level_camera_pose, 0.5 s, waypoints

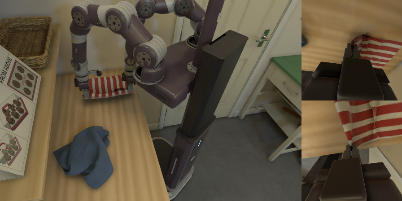R -66 834 894, -1 100 0, -24 0 97, 8. L -309 834 828, 0 100 0, -25 0 97, 7. Base. Camera 1755, 5 72 69, 100 -7 0
R483709474499600500476500597008 L423709457500600500475500597007 B500500500

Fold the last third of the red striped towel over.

R481698482499600500475499597005 L421698465501600500475500597004
